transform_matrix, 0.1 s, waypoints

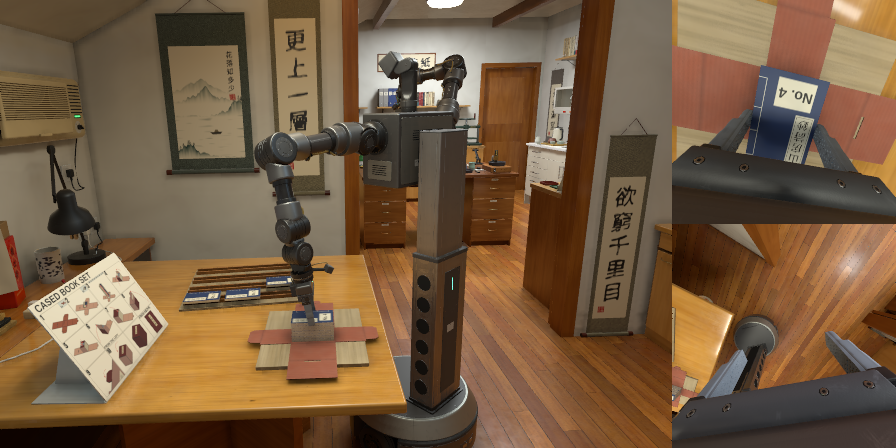R 416 -452 579, 0 0 -100, 0 -100 0, 110. L -56 616 84, -11 -13 -99, -74 67 0, 84. Base. Camera -1046 1444 706, 70 -67 -25, -69 -72 -2
right matrix: 1.000 -0.001 -0.001 0.416 -0.001 -1.000 0.000 -0.452 -0.001 0.000 -1.000 0.579; gripper: 0.110
left matrix: -0.661 -0.743 -0.111 -0.056 -0.731 0.670 -0.129 0.616 0.170 -0.004 -0.985 0.084; gripper: 0.084
base: 0.000 0.000 0.000

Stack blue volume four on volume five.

right matrix: 1.000 -0.001 -0.001 0.416 -0.001 -1.000 0.000 -0.452 -0.001 0.000 -1.000 0.578
left matrix: -0.653 -0.749 -0.111 -0.056 -0.738 0.663 -0.128 0.616 0.169 -0.001 -0.986 0.084; gripper: 0.098
base: 0.001 0.000 0.000
